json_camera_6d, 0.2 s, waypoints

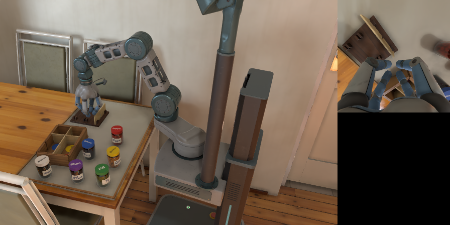R -390 -5 1521, -4 84 54, -8 54 -84, 23, tips 0 -21 158, 21 0 157, 0 21 158, -21 0 158. Base. Camera 951, 4 -84 -55
{"arm": {"position": [-0.390, -0.005, 1.521], "rotation": [0.996, 0.077, -0.040, -0.076, 0.540, -0.838], "gripper": 0.023, "thumb": [0.000, -0.021, 0.158], "index": [0.021, 0.000, 0.157], "middle": [0.000, 0.021, 0.158], "ring": [-0.021, 0.000, 0.158]}, "base": [0.000, 0.000, 0.000]}

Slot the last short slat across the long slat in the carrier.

{"arm": {"position": [-0.381, -0.019, 1.544], "rotation": [0.996, -0.009, 0.090, 0.080, 0.545, -0.835], "gripper": 0.023, "thumb": [0.000, -0.021, 0.157], "index": [0.022, 0.000, 0.157], "middle": [0.000, 0.021, 0.157], "ring": [-0.022, 0.000, 0.157]}, "base": [0.000, 0.000, 0.000]}
